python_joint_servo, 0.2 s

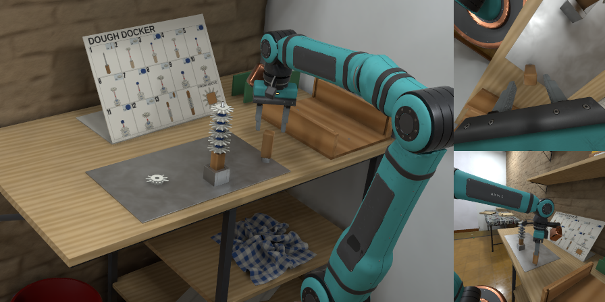R joints 10 -21 122 0 80 28, 429 -66 930, 0 0 -100, 62 79 0, 56. Camera -871 1191 1820, 67 -57 -48, -61 -79 8
arm.servo_j([0.178, -0.372, 2.127, 0.003, 1.389, 0.486])
arm.gripper.move(0.056)

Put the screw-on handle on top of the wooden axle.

arm.servo_j([0.178, -0.370, 2.138, 0.003, 1.377, 0.609])
